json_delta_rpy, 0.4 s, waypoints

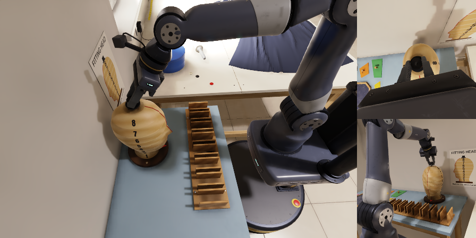R 621 11 278, 57 10 -82, 17 -99 0, 29. Base. Camera 489 367 627, 0 -62 -79, -100 4 -3

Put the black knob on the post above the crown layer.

{"arm": {"position": {"x": -1.0, "y": 0.3, "z": -1.2}, "rotation": {"roll": 0.0, "pitch": -0.1, "yaw": 0.0}, "grip": 0.18}}
